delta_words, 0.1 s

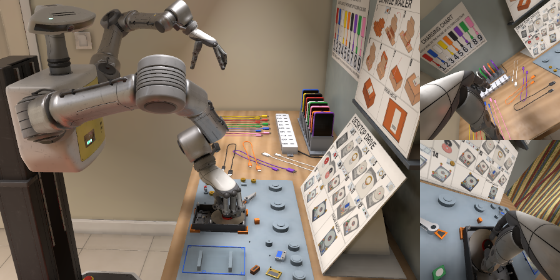R 36 627 963, 3 100 -5, 71 -6 -71, 11, tips 16 31 122, 18 70 123, 7 47 79, -11 44 70. L -18 327 1559, 0 100 0, -100 0 9, 104, tips 9 10 133, 25 -112 135, 6 -113 135, -11 -113 131. Base. Camera 662, -1 38 92, 100 2 0

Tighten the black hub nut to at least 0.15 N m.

R right 0 ccw 29 close 1t500500500i500499500m500500500r500500500 L right 0 tipaway 0 B500500500
